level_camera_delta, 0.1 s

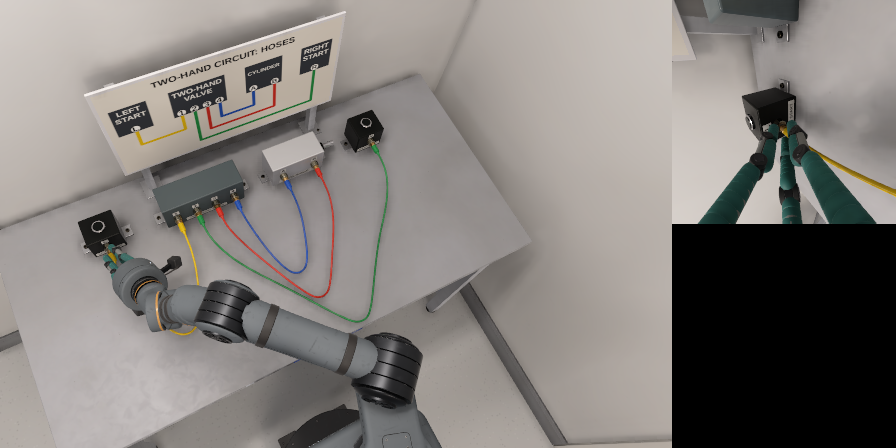R -386 1268 439, -57 58 58, 72 70 0, 17. Camera 1326, 10 91 39, 99 -11 0

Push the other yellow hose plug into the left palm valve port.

R496497516502501502483
